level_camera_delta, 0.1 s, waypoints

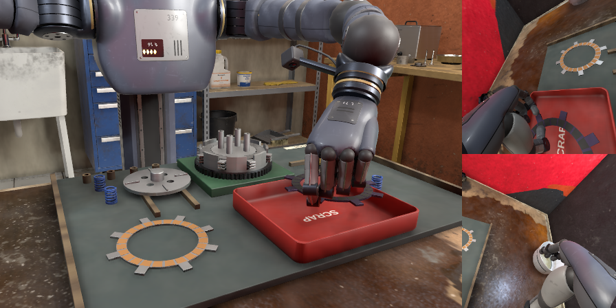R -341 -29 505, 0 100 0, 1 0 -100, 96, tips 15 -12 123, 21 106 124, 4 106 125, -13 107 122, -28 104 102. L 119 215 462, -2 100 2, 47 -1 88, 11, tips 17 -28 107, 18 -64 108, 6 -44 65, -10 -42 58, -21 -41 53. Camera 268, 1 31 95, 100 -2 0

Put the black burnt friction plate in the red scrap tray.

R500499501500500501500 L500520500500500500489t499498498i501505498m500500501r500500500l500500501
